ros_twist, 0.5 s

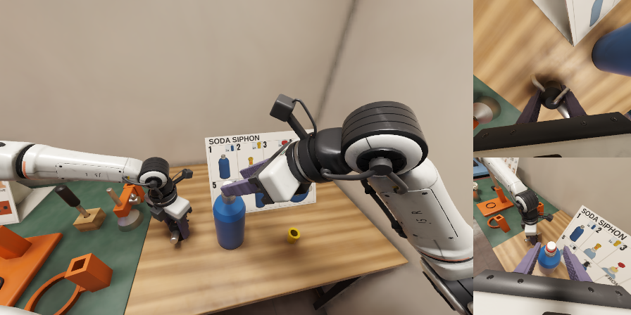R 403 96 279, 27 67 -69, 93 -38 0, 58. L 369 290 27, 0 -1 -100, -19 -98 1, 49. Base. Camera 153 24 541, 77 23 -60, 28 -96 0

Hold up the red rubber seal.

right_twist: {linear: {x: 0.017, y: 0.043, z: -0.045}, angular: {x: 0.00, y: 0.00, z: 0.00}}
right_gripper: {position: 0.058}
left_twist: {linear: {x: 0.000, y: 0.000, z: 0.000}, angular: {x: 0.00, y: 0.00, z: 0.00}}
left_gripper: {position: 0.039}
cmd_vel: {linear: {x: 0.000, y: 0.000}, angular: {z: 0.000}}
